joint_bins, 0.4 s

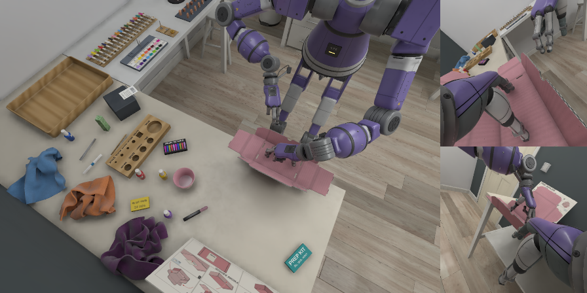R joints 26 65 -63 139 -13 -44 64, 281 -107 813, 12 17 -98, 85 49 19, 89, tips 15 -4 125, 23 97 127, 6 103 126, -10 41 66. L joints 53 17 -37 86 59 -77 -51, 466 12 802, 0 0 -100, -8 100 0, 94, tips 15 8 124, 23 -101 125, 6 -102 126, -10 -40 67. Torso joints 454. Base. Camera 958 25 1700, -41 -26 -88, -51 86 -2

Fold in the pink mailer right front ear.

135 139 141 129 154 132 145 220 128 129 127 128 128 128 128 125 128 128 128 128 127 131 130 130 131 127 126 229 128 120 129 128 133 129 128 131 128 128 128 127 128 128 128 128
